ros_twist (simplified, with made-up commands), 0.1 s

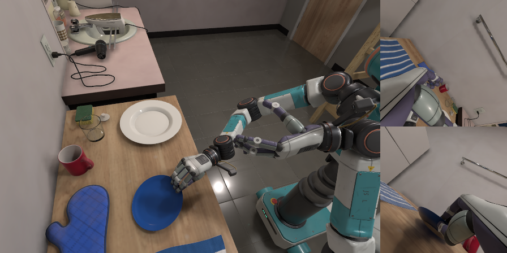R 715 -66 49, 74 29 -61, 56 22 80, 0, tips 18 47 117, 20 59 122, 4 57 122, -12 57 119, -27 57 107. L 557 -37 354, 49 -87 -3, -82 -48 31, 93, tips 15 10 122, 21 -103 119, 4 -105 123, -13 -106 119, -28 -101 98. Camera 808 208 672, -25 -62 -74, -95 31 6

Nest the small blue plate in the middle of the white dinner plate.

right_twist: {linear: {x: -0.003, y: -0.035, z: 0.152}, angular: {x: 0.13, y: -0.40, z: 0.01}}
right_gripper: {position: 0.000}
right_thumb: {thumb_x: -0.007, thumb_y: -0.012, thumb_z: 0.012}
right_index: {index_x: -0.004, index_y: -0.014, index_z: -0.008}
right_middle: {middle_x: 0.000, middle_y: 0.000, middle_z: 0.000}
right_ring: {ring_x: -0.003, ring_y: 0.013, ring_z: 0.004}
right_little: {little_x: 0.000, little_y: 0.000, little_z: 0.000}
left_twist: {linear: {x: 0.000, y: 0.000, z: 0.000}, angular: {x: 0.00, y: 0.00, z: 0.00}}
left_gripper: {position: 0.093}
left_thumb: {thumb_x: 0.000, thumb_y: 0.000, thumb_z: 0.000}
left_index: {index_x: 0.000, index_y: 0.000, index_z: 0.000}
left_middle: {middle_x: 0.000, middle_y: 0.000, middle_z: 0.000}
left_ring: {ring_x: 0.000, ring_y: 0.000, ring_z: 0.000}
left_little: {little_x: 0.000, little_y: 0.000, little_z: 0.000}
